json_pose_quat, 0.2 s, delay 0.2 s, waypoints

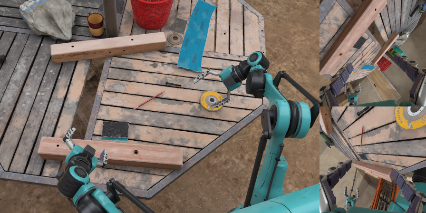R 520 -398 172, 32 67 -67, -87 -7 -49, 116. L 569 102 275, 61 -46 -65, 79 38 48, 116. Camera 77 251 1307, 38 -36 -85, -62 -79 5
{"right": {"position": [0.520, -0.398, 0.172], "rotation": [0.398, -0.728, 0.553, 0.079], "gripper": 0.116}, "left": {"position": [0.569, 0.102, 0.275], "rotation": [0.421, 0.558, 0.715, 0.005], "gripper": 0.116}}

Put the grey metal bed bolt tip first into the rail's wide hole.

{"right": {"position": [0.571, -0.395, 0.161], "rotation": [0.315, -0.857, 0.406, 0.041], "gripper": 0.076}, "left": {"position": [0.591, 0.104, 0.243], "rotation": [0.320, 0.661, 0.676, 0.056]}}
